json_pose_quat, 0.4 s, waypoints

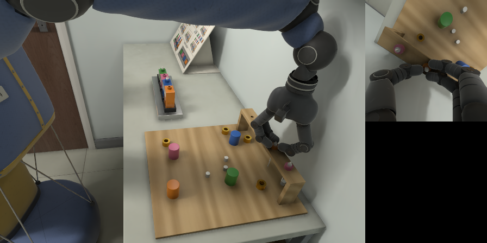R 967 -110 101, 0 -1 -100, -77 64 0, 7, tips 0 -18 158, 15 14 160, -15 10 159. Base. Camera 739 -586 531, -4 78 -62, 99 9 5
{"arm": {"position": [0.967, -0.110, 0.101], "rotation": [0.001, 0.422, -0.906, 0.002], "gripper": 0.007, "thumb": [0.000, -0.018, 0.158], "index": [0.015, 0.014, 0.160], "middle": [-0.015, 0.010, 0.159]}, "base": [0.000, 0.000, 0.000]}

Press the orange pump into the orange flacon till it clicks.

{"arm": {"position": [0.960, -0.114, 0.132], "rotation": [-0.076, 0.420, -0.904, 0.014], "gripper": 0.000, "thumb": [0.000, -0.016, 0.157], "index": [0.015, 0.009, 0.158], "middle": [-0.015, 0.008, 0.158]}, "base": [0.000, 0.000, 0.001]}
